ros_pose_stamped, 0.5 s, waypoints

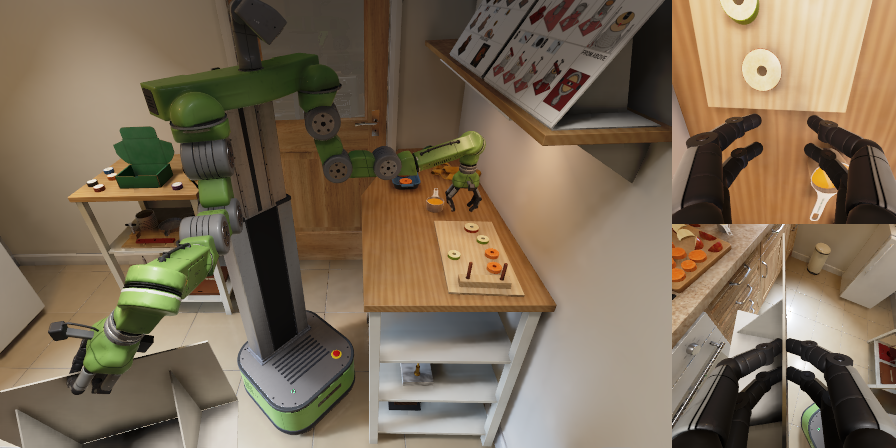R 363 -624 1124, -44 -53 -72, -87 45 20, 0, tips 19 -6 145, 18 8 145, -18 8 145, -18 -6 146. L 399 603 930, 0 0 -100, -76 -65 0, 50, tips 18 33 146, 18 -33 146, -18 -33 146, -18 33 146. Base. Camera 947 -553 1662, -62 56 -55, 70 72 -5
right_pose: {position: {x: 0.3625, y: -0.6236, z: 1.1237}, orientation: {x: 0.512, y: -0.775, z: 0.106, w: 0.356}}
right_gripper: {position: 0.0000}
right_thumb: {thumb_x: 0.0188, thumb_y: -0.0056, thumb_z: 0.1453}
right_index: {index_x: 0.0184, index_y: 0.0076, index_z: 0.1455}
right_middle: {middle_x: -0.0184, middle_y: 0.0077, middle_z: 0.1455}
right_ring: {ring_x: -0.0184, ring_y: -0.0055, ring_z: 0.1456}
left_pose: {position: {x: 0.3993, y: 0.6027, z: 0.9303}, orientation: {x: 0.908, y: -0.418, z: -0.002, w: 0.001}}
left_gripper: {position: 0.0504}
left_thumb: {thumb_x: 0.0183, thumb_y: 0.0332, thumb_z: 0.1464}
left_index: {index_x: 0.0184, index_y: -0.0331, index_z: 0.1462}
left_middle: {middle_x: -0.0184, middle_y: -0.0328, middle_z: 0.1461}
left_ring: {ring_x: -0.0184, ring_y: 0.0327, ring_z: 0.1460}
base: {forward: 0.0000, left: 0.0000, turn_left: 0.000}

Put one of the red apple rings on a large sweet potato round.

right_pose: {position: {x: 0.3625, y: -0.6235, z: 1.1244}, orientation: {x: 0.512, y: -0.774, z: 0.106, w: 0.356}}
right_thumb: {thumb_x: 0.0191, thumb_y: 0.0083, thumb_z: 0.1383}
right_index: {index_x: 0.0174, index_y: -0.0155, index_z: 0.1324}
right_middle: {middle_x: -0.0194, middle_y: -0.0152, middle_z: 0.1324}
right_ring: {ring_x: -0.0194, ring_y: 0.0117, ring_z: 0.1367}
left_pose: {position: {x: 0.4706, y: 0.5708, z: 0.9155}, orientation: {x: 0.908, y: -0.419, z: 0.000, w: 0.000}}
left_gripper: {position: 0.0503}
left_thumb: {thumb_x: 0.0183, thumb_y: 0.0327, thumb_z: 0.1464}
left_index: {index_x: 0.0184, index_y: -0.0334, index_z: 0.1462}
left_middle: {middle_x: -0.0184, middle_y: -0.0325, middle_z: 0.1461}
left_ring: {ring_x: -0.0184, ring_y: 0.0329, ring_z: 0.1460}
